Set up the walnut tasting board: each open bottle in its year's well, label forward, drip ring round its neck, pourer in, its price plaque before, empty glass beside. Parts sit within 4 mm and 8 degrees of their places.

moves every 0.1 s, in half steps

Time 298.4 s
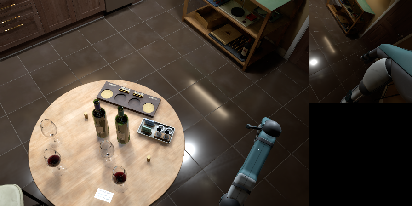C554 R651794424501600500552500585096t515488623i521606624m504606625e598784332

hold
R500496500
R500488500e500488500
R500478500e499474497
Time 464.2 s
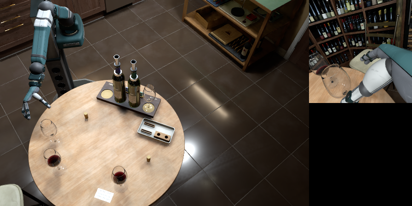C554 R365806455552557437423500436096t515489623i521603625m504605626e363745590

R517524473500498500500
R530540454500496500500
R540550443500494500500
R544552443500494500500
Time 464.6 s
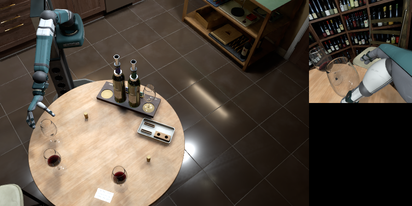C554 R370814447554558439425500434096t515489623i521603625m504605626e364754582

R541546451500494500500
R532534464498496499500
R522522477
R510510487
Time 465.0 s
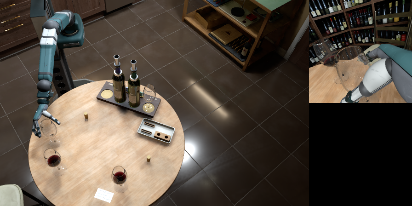C554 R378822438556557440427500431096t515489623i521603625m504605626e367766575

R504502497500500500500
R500500500
hold
hold
Rt500509501i500496500m500496500
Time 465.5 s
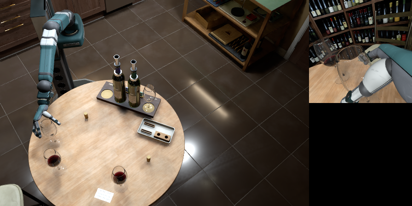C554 R378822438556557441427500431096t515489623i521603625m504605626e367767574

hold
Rm500496500
Rt500505500i501501499m500495500
Rt500505500
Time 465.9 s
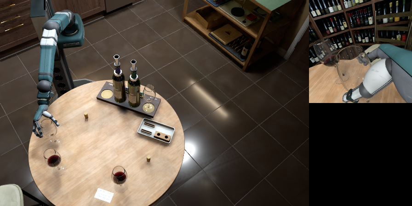C554 R378822438556557441427500431085t515498624i521596627m504600625e367767574

Rt500505500m500495500
Rt500506500i500508498m500495500
Rt500506500m500495500
Rt499500500m500495500
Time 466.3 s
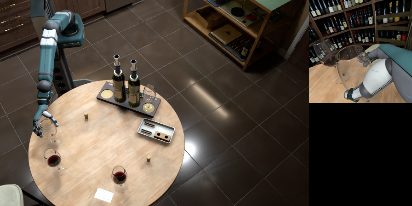C554 R378822438556557441427500431078t516504624i521600626m504594625e367767574

Rt500498500m500495500
Rm500495500
Rm500495500
Rt500506501i500498501m500499500
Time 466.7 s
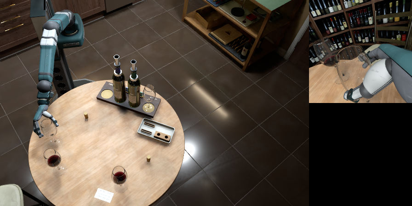C554 R378822438556557441427500431080t515502624i521603625m504590626e367767574

Rt500516500i500492502m500497499
Rt501525499i500486503m500494499
Rt501524498i500486503m500491499
Rt500521498i500488502m501485499
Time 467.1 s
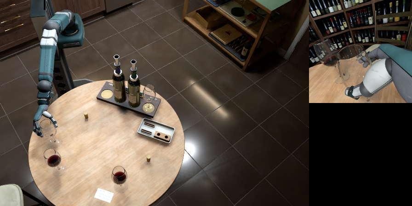C554 R378822438556557441427500431071t516508625i521596627m504592625e367767574

Rt500521498
hold
Rt501523498i499492501
hold
R500498500
R500484500
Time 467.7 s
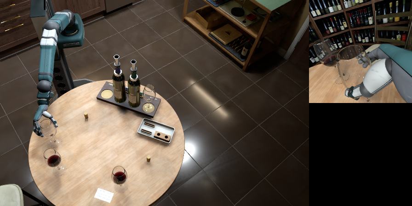C554 R378822438556557441427500431070t515507625i521593628m504591625e367767574

R500466500
R501446503
R501436503
R506444507
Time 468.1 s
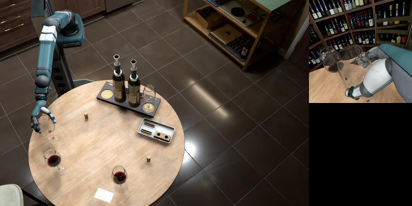C554 R378811438556557441427500431070t515507625i521593628m504591625e367763576

R512458517500498500500
R529470538500496500500
R544476556500494500500
R560482574500490500500
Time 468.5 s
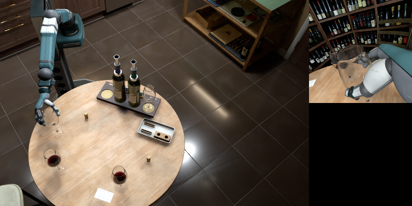C554 R385805447558557442430500429070t515507625i521593628m504591625e369754582

R567488584500490500500
R571492589500488500500
R573496589502488501500
R573498589502486501500
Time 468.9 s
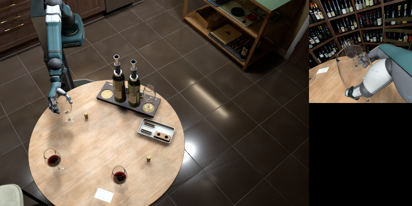C554 R399803466563557447436500423070t515507625i521593628m504591625e373740595

R575500590502486501500
R575502590500486500500
R576504588500486500500
R576504588502484501500
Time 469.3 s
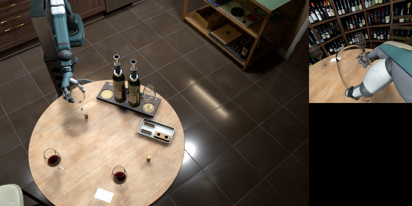C554 R414804485568557454444500417070t515507625i521593628m504591625e375732607

R576506588502484501500
R575508590502484501500
R575510590502482501500
R575512590500482500500
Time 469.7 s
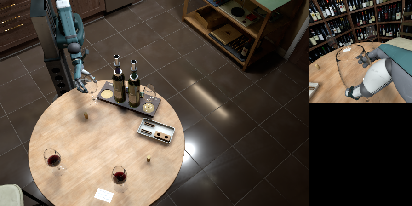C554 R429806504573558463454500411070t515507625i521593628m504591625e377728617

R574516588501482498500
R567520578503484499500
R559524567502484501500
R542526548500488500500
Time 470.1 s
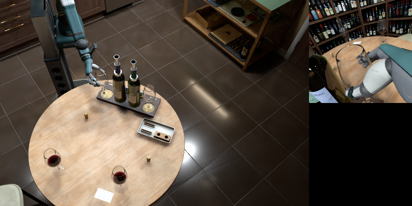C554 R442810520576558471465500406070t515507625i521593628m504591625e379726622

R525524527
R514514513
R506506505500498500500
hold
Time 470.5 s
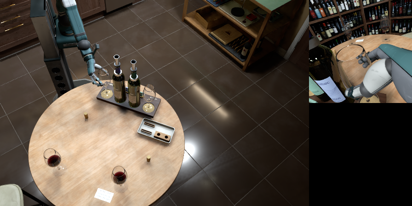C554 R444813522577557472466500406070t515507625i521593628m504591625e381726622

Rt500523497i500494501
hold
R500502504
R498506508
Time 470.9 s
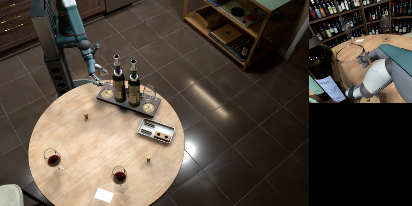C554 R444813523577557473467500406070t515508624i521594628m504591625e381726622

R498510508
R500510504
R500510500
R500508500
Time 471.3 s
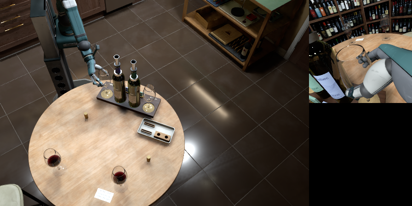C554 R444816523577557473467500406070t515508624i521594628m504591625e381726621

R499510502
R499512502
R500508500
hold
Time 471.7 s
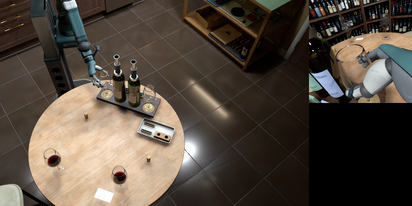C554 R444818523577557473467500406070t515508624i521594628m504591625e382727620

R500500500
hold
Rt501517499i499495501m500490500
Rt500506500i500498500m500497500
Rt500499500i500501500m500501500
Rt500497500i500502500m500503500
Rt500495500m500505500
Rt500488500i500505499m500506500
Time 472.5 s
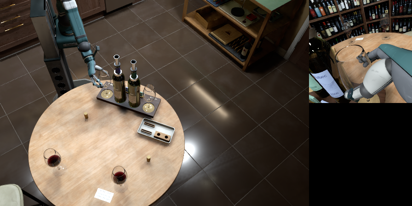C554 R444817523577557473467500406078t515503624i521596627m504595626e382727620

Rt500489500i500509498m500503500
Rt500494500i500510497
Rt501500500i500505499
Rt500502500i500501500
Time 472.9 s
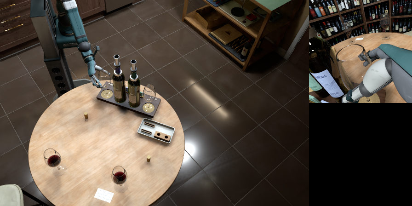C554 R444818523577557473467500406091t515495625i521605624m504598626e382727620

Rt500502500i500496501
Ri500494501
Ri500493501
R499498502t500496500i500499500m500504500
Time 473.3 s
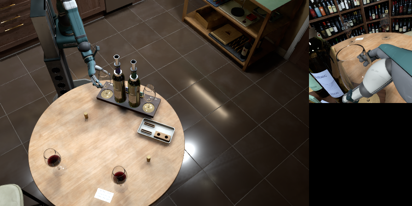C554 R444818523577557473467500406087t515496625i521598626m504598626e382727620

R489488504i500502500
R479474508500504500500i500503500
R467454513500504500500
R459436516502506501500
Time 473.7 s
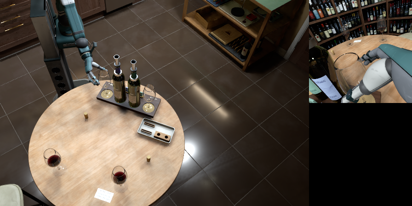C554 R438810525577557471464500407094t515492624i521601626m504601626e378725625

R457422515503506504500
R464412512503502508500
R477410507504498515500
R488412503506492520500
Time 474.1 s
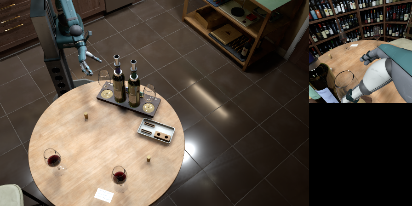C554 R432792528572564472464500407094t515492624i521601626m504601626e371721640

R493412501508490526500
R494416499509488524500
R496434500507492519500
R496454500505494513500
